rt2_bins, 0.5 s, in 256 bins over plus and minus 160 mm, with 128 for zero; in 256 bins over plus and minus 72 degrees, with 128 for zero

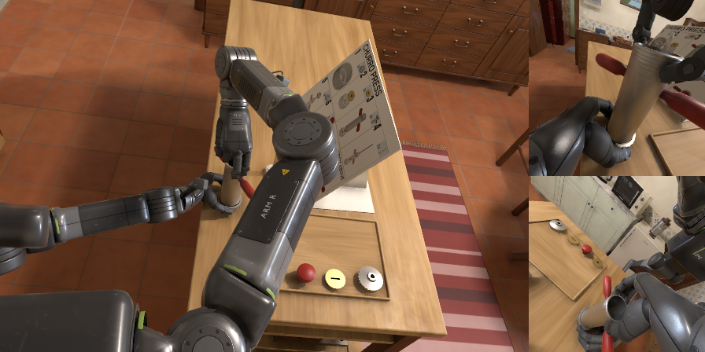R 476 -327 167, 0 0 -100, -100 -1 0, 42, tips 15 17 124, 24 74 126, 6 75 125, -10 43 56, -22 41 51. L 476 -324 18, -7 -77 -64, -100 9 0, 53, tips 16 -13 124, 24 -80 125, 7 -81 125, -10 -43 56, -22 -42 51. Base. Camera -114 -191 888, 59 -21 -78, -13 -98 17

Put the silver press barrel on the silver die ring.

0 128 128 125 128 128 63 182 128 127 128 128 128 128 128 128 128 128 128 128 128 128 128 128 128 128 128 128 128 154 128 128 128 128 128 128 128 128 128 128 128 128 128 128 128 128 128 128
